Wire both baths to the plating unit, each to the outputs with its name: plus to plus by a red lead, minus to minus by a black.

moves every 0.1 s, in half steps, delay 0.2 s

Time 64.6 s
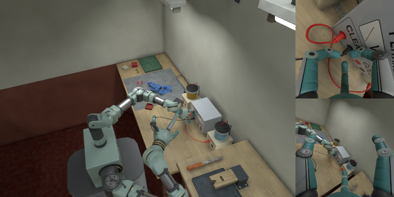C542 R512701429536507593593501464142t500418647i571541647m429541647e520746335 L558806528560577520573436525026t500523634i518490632m483490632e460755549

L477466493t500497499
L483476495
hold
L494492499
hold
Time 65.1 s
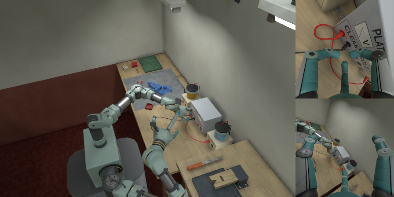C542 R512701429536507593593501464142t500418647i571541647m429541647e520746335 L555800527560577520573437525024t500520633i518490632m483490632e458751551

hold
L488480494
L475464491
L462442487
L449426484
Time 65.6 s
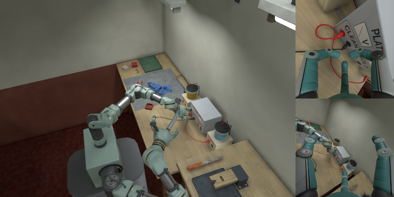C542 R512701429536507593593501464142t500418647i571541647m429541647e520746335 L553798527560577520573437525024t500520633i518490632m483490632e457750552

L435416475498510501500
L424416468500520503500
L422438459498540504500
L426466454499556506500
L436494451499566506500
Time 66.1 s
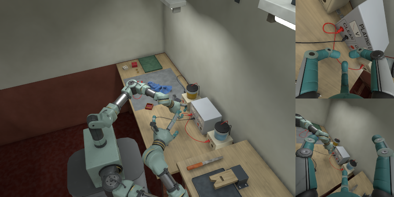C542 R512701429536507593593501464142t500418647i571541647m429541647e520746335 L540783521561578514576437518024t500520633i518490632m483490632e449741556

L443512450499570506500
L448522450499572506500
L449524451499572506500
L452522451501574504500
L452522451501574504500
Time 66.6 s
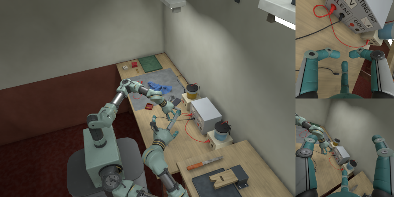C542 R512701429536507593593501464142t500418647i571541647m429541647e520746335 L529785510557581485578441479024t500520633i518490632m483490632e439745561

L452524451504572505500e492506503
L452528449504572505500
L451536447504572505500
L450548446504572505500
L451564447502564503500
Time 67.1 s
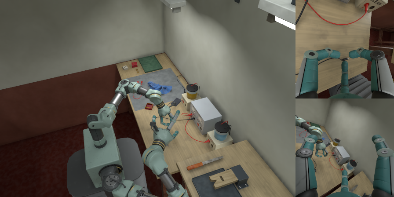C542 R512701429536507593593501464142t500418647i571541647m429541647e520746335 L519791500540583461559444442024t500520633i518490632m483490632e437747562

L454572452503554500500
L462570461503540500500
L470562468503530500500
L477546477501522502500
L484532482501514502500
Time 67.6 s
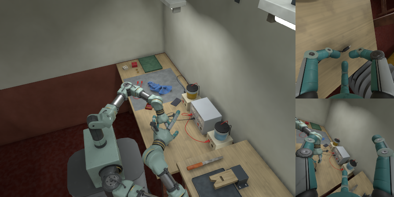C542 R512701429536507593593501464142t500418647i571541647m429541647e520746335 L510805490522584451535447423024t500520633i518490632m483490632e440753561

L490518490500508500500
hold
hold
hold
hold
